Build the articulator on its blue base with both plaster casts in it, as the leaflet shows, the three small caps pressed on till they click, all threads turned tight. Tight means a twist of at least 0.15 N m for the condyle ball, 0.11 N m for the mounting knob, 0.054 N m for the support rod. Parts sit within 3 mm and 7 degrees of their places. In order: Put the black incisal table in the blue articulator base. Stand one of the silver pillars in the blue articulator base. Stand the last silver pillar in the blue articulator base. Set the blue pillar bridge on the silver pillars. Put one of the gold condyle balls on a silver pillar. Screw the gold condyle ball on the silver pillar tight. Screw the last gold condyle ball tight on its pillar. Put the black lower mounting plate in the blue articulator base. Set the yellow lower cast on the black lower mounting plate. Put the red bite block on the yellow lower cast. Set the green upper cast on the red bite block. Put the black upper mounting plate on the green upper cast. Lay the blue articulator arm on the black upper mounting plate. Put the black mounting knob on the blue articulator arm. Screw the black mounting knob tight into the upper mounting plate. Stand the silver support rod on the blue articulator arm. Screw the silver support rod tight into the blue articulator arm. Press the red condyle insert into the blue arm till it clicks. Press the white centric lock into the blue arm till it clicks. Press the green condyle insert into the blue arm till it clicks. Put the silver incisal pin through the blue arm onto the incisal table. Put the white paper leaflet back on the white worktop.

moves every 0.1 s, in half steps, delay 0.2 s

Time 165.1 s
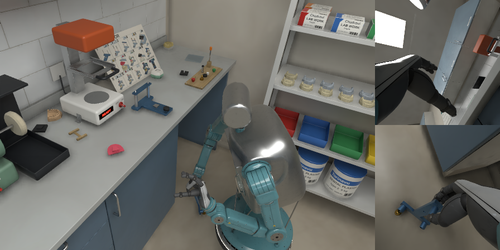C537 R534885562544590503410544495025t516525624i525566625m507565625e554765584 L504710429403477499478597490096t515512623i521394624m504394625e612770423

R500502500500500488500
R503500501500500488500
R503498501500500488500
R504498500501500490500
R504498500501500490500
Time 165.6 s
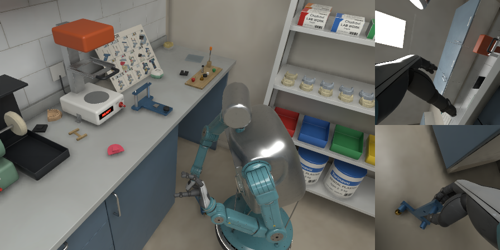C537 R535885562553585503415553496025t516525624i525566625m507565625e548764581 L504710429403477499478597490096t515512623i521394624m504394625e612770423

R505498501500500488500
R504498500500500488500
R504498500501500490500
R506498499499500491500
hold
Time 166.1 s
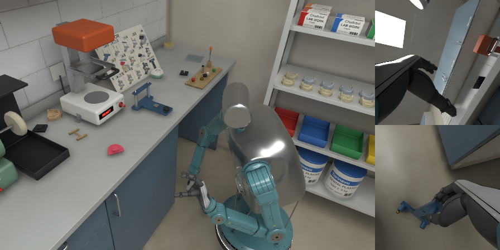C537 R537885562560580504421561496025t516525624i525566625m507565625e545764579 L504710429403477499477597490096t515512623i521394624m504394625e612770423

hold
hold
R500500500
hold
R500494500
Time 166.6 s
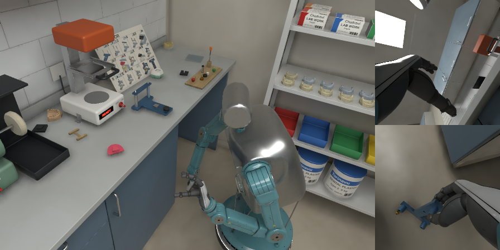C537 R537885562563578503422563496025t516525624i525566625m507565625e544764578 L504710429403477499477597490096t515512623i521394624m504394625e612770423

R500486500e489488516
R500476500e489482528
R502468499e492478537
R500460500
R500456500501500502500
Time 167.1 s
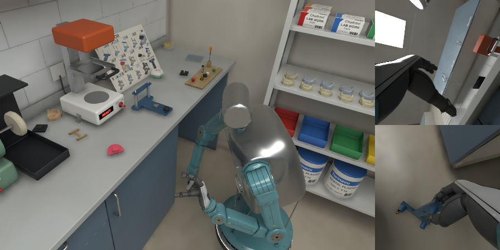C537 R538881562563578504422563496025t516525624i525566625m507565625e543760584 L504710429403477499477597490096t515512623i521394624m504394625e612770423

R503458501500502507500
R504466500500506512500
R507474500500508516500
R506480503501510521500
R506484503499510522500
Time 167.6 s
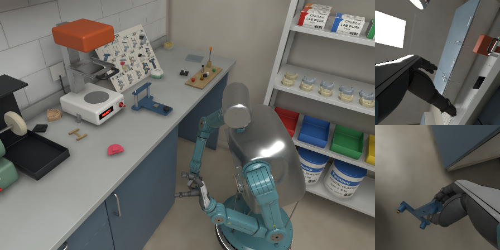C537 R538871562557582502418557498025t516525624i525566625m507565625e547754595 L504710429403477499477597490096t515512623i521394624m504394625e612770423

R506486503502510522500
R508486502502510522500
R508486502502510522500
R508486502502510522500
R506486503503510524500
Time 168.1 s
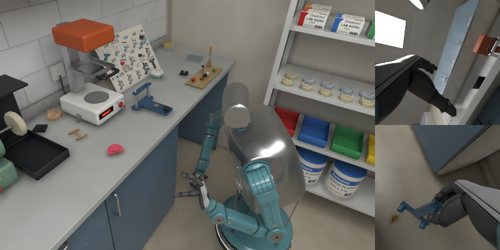C537 R539868563538592498408538507025t516525624i525566625m507565625e559754601 L504710429403477499477597490096t515512623i521394624m504394625e612770423

R506486503504510523500
R507486500503510521500
R507486500503510521500e525504499
R507486500503508521500e521504497
R507488500504508519500e520506495
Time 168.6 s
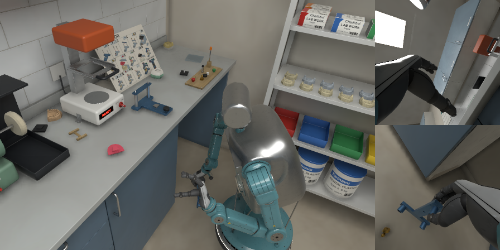C537 R540864563518598497403518517025t516525624i525566625m507565625e569754602 L504710429403477499477597490096t515512623i521394624m504394625e612770423

R505492501505508516500
R504494500503506512500
R503494501502504508500
R502496499503502505500
R502498499
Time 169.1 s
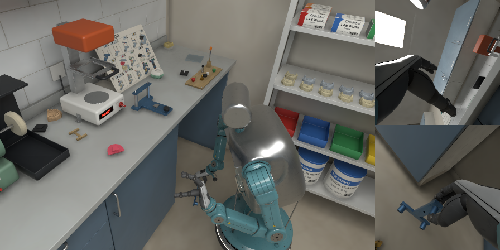C537 R541862563503600500403503524025t516525624i525566625m507565625e573755601 L504710429403477499477597490096t515512623i521394624m504394625e612770423

hold
hold
R500498500498500501500
hold
hold
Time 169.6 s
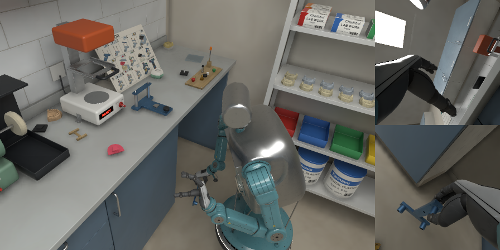C537 R541861563501600501403501524025t516525624i525566625m507565625e574756601 L504710429403477499477597490096t515512623i521394624m504394625e612770423

R498498501 L500498500
R498492501e511496498 L503492501
R497484499e520488498 L503486501e500488500
R499478498501500502500e525482495 L503478501e500482500
R498472501e525476495 L500472500e497478499
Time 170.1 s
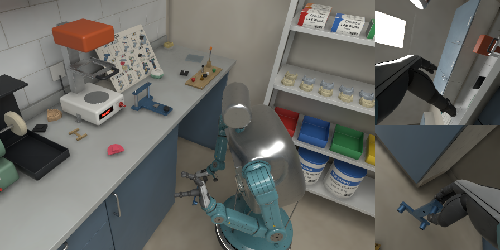C537 R540860563501600500403501524025t516525624i525566625m507565625e576754601 L504709429403477499477597490096t515512623i521394624m504394625e612769423

R500466500e526468496 L502466499e497472499
R500460500e526464496 L502460499499500503500e497468499
R500452500e527460498 L502454499e496466500
R500446500e526456501 L501448502500500500500e495466499
R500448500e524458502 L500448500e495464499
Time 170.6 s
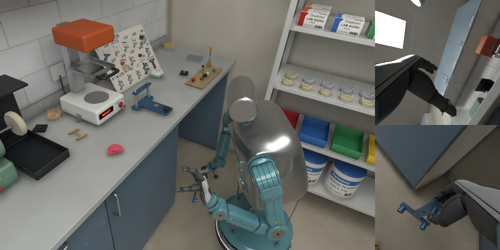C537 R540851563500600500403500524025t516525624i525566625m507565625e583746600 L505699429403476499476597489096t515512623i521394624m504394625e611761423

R498456501e521460497 L500456500e497464499
R500458500e520462495 L502458499e500462500
R500456500e519462496 L502458499e500462500
R499456498e519462496 L500458500e498462501
R499460498e516464495 L500462500e500462500
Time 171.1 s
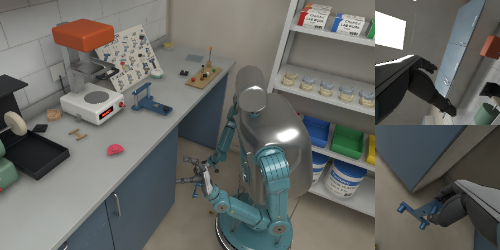C537 R540838564500600500403500524025t516525624i525566625m507565625e588735600 L505686429403476499476597490096t515512623i521394624m504394625e610751422

R502460499e516462495 L500460500e500462500
R501456502e517460497 L500458500e498460501
R499456503e516460495 L501458502e500460500
R500456500e516462495 L500458500e500460500
R499458498e516462495 L500458500e500460500
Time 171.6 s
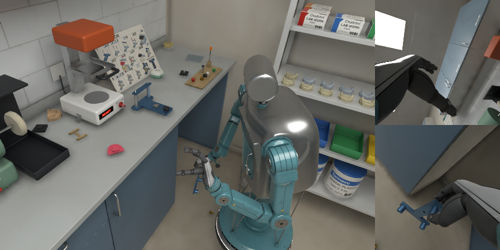C537 R540827564500600500403500524025t516525624i525566625m507565625e593724598 L505675429403476499476597490096t515512623i521394624m504394625e610740422

R499458498e515464494 L500460500e500460500
R502460499e515464494 L500462500e502460499
R501456502e515462498 L502458499e500460500
R501456502e515462498 L500458500e498460501
R500458500e513462495 L500460500e500460500
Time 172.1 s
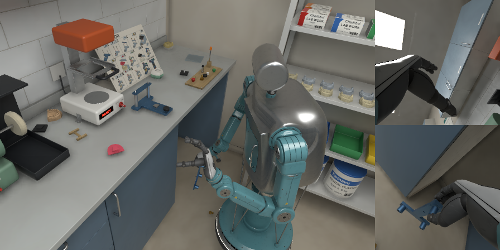C537 R540816563500600500403500524025t516525624i525566625m507565625e597714597 L505664430403476499476597490096t515512623i521394624m504394625e610730422

R502460499e512464493 L500460500e500458500
R502460499e512464493 L500462500e502458499
R500458500e513462495 L500458500e500458500
R498458501e513462495 L500460500e501458502
R500456500e513462495 L499460498e501458502
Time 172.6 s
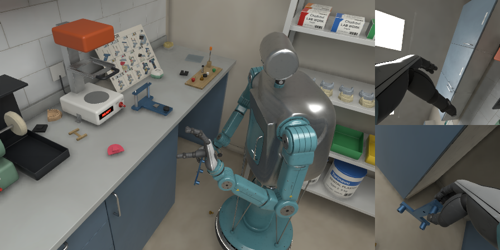C537 R540805563500600500403500524025t516525624i525566625m507565625e600704595 L505653430403476499476597490096t515512623i521394624m504394625e609718422

R502456499e513462495 L499458498e500458500
R500458500e512462493 L500458500e500458500
R500460500e512464493 L500460500e502458499
R500458500e512464493 L500460500e502458499
R502456499e513462495 L500458500e500458500
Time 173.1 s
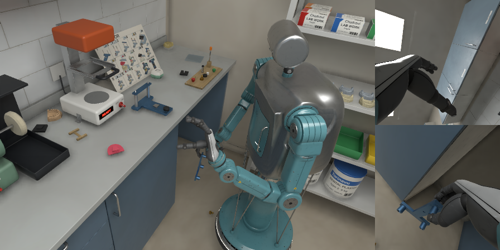C537 R540793563500600500403500524025t516525624i525566625m507565625e604694594 L505642429403476499476597490096t515512623i521394624m504394625e609707422

R502458499e513462495 L500460500e501458502
R500458500e512464493 L500460500e501458502
R498458501e512464493 L500460500e502458499
R500458500e512464493 L500460500e502458499
R503460501e514464492 L500462500e500458500
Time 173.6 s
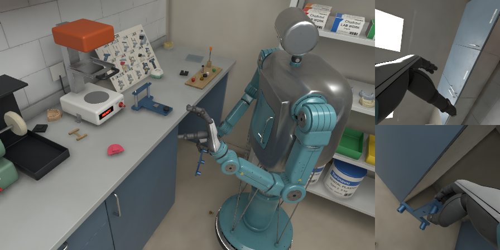C537 R540782563500600500403500524025t516525624i525566625m507565625e607684592 L505631429403476499476597490096t515512623i521394624m504394625e610695423

R503462501e513464490 L498462501e501458502
R500462500e513466487 L498462501501500497500e503458501
R499464498e512468486 L499466498e504458500
R502470499e510470482 L499474498e507460500
R502478499e511478484 L500480500e503470501
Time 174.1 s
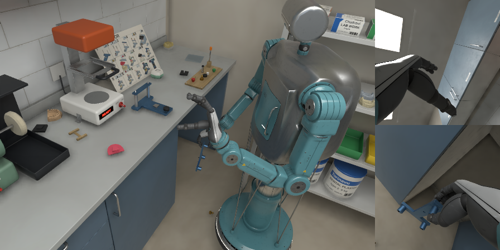C537 R540772563500600500403500524025t516525624i525566625m507565625e610675589 L504620430403477499477597490096t515512623i521394624m504394625e610684423

R501484502e512490486 L500486500e501482502
Rt503529490m498484492e511498491
R500494500500500500500
R500498500
hold
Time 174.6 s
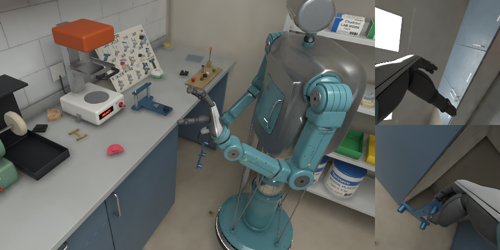C537 R541768564500600500403500524025t516525624i525566625m506565625e613672586 L504617429403477499478597490096t515512623i521394624m504394625e611679423

L500498500
hold
R496494493500498500500
R493492483500494500500
R487488470498490501500
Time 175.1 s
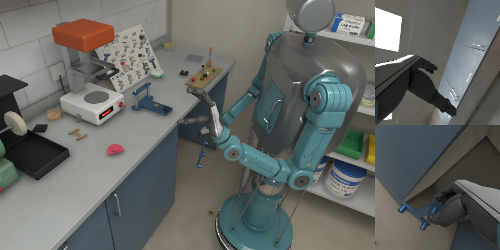C537 R540768563501600500403500524025t516525624i525566625m506565625e612672586 L504617429403477499478597490096t515512623i521394624m504394625e611679423

R483484459498486501500
R476480444499480503500
R470476434501476502500
R468472426501474502500
R466470418499472503500
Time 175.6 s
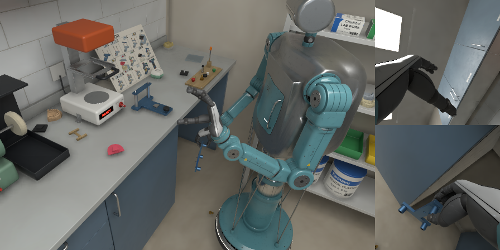C537 R535763550499600500400499508025t516525624i525566625m506565625e608673584 L504617429403477499478597490096t515512623i521394624m504394625e611679423

R465470416499472503500
R464470415499472503500
R464468415498470501500
R464468415498470501500
R464468415498470504500
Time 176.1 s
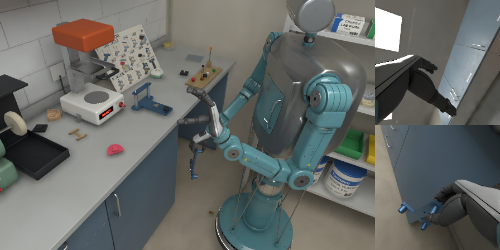C537 R526756528498600500402498482025t516525624i525566625m506565625e597675579 L504617429403477499478597490096t515512623i521394624m504394625e611679423

R464470415498470504500e440494473
R462470416499470503500e434490471
R462468416498470501500
R466466418498472501500
R469462423498472501500
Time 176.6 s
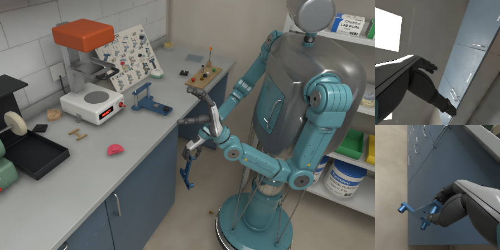C537 R516748504496600498411495455025t516525624i525566625m506565625e581673570 L504617429403477499478597490096t515512623i521394624m504394625e611679423

R476454433498474501500
R486444445498478501500
R498432462498482501500
R508420474500484500500t502529490i497483494
R515410486500486500500e472474528
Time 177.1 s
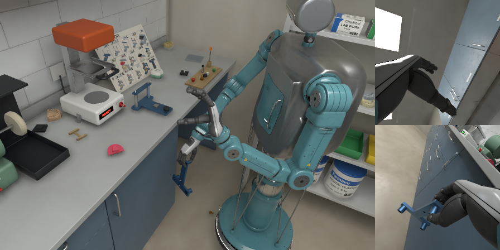C537 R512734487495600496423494436025t516525624i525566625m506565625e569668565 L504617429403477499478597490096t515512623i521394624m504394625e611679423

R518406492501488497500
R520406495501490497500
R522404494501490497500
R522404494501490497500
R520404495502490499500
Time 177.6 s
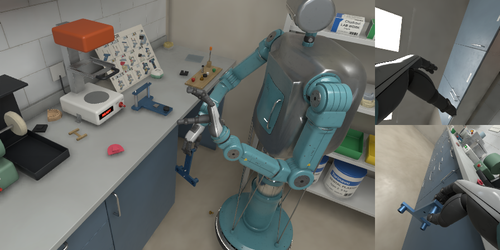C537 R517709485497600496431495428025t516525624i525566625m506565625e562662572 L504617429403477499477597490096t515512623i521394624m504394625e611679423

R520404495502490499500
R520402495501490497500
R522402494501488497500e462464499
R522404494502488499500e460460496
R520404495502490499500
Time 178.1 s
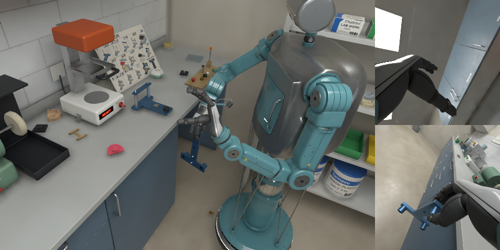C537 R523684483498600497439497421025t516525624i525566625m506565625e554654573 L504617429403477499478597490096t515512623i521394624m504394625e611679423

R519402493501490497500
R521402492501490497500
R521404492502490499500
R520408495502490499500
R520414495502490499500t501529490i497483494m500485493
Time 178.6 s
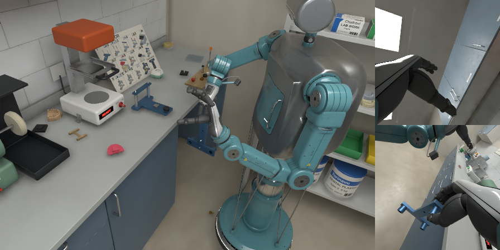C537 R529658482499600499447499415025t516525624i525566625m506565625e545643568 L504617429403477499477597490096t515512623i521394624m504394625e611679423

R518424494500492500500
R513436495500492500500
R510450497
R508464498501496497500
R506478499
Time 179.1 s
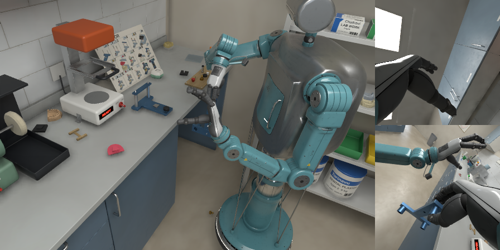C537 R533639481500600500454499411025t514525624i524565625m507566625e538632562 L504617429403477499477597490096t515512623i521394624m504394625e611679423

R502490499
R500496500
hold
hold
R496500514
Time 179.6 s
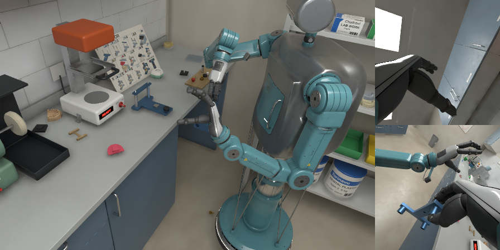C537 R534636481501600500455500411025t514525624i524565625m507566625e537630561 L504617429403477499478597490096t515512623i521394624m504394625e611679423

R492500533
R487498557t504529490
R483498577
R478500592
R477500599
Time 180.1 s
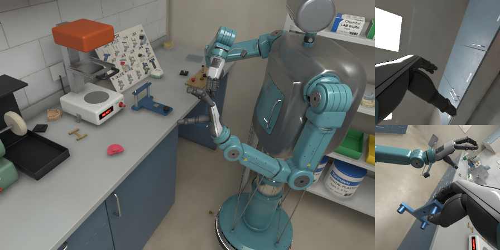C537 R531636492501600500455500411025t515525624i524565625m507565625e540631572 L504617429403477499478597490096t515512623i521394624m504394625e611679423

R477500602
R477498602
R477498602
R477500602500502500500
R477500602
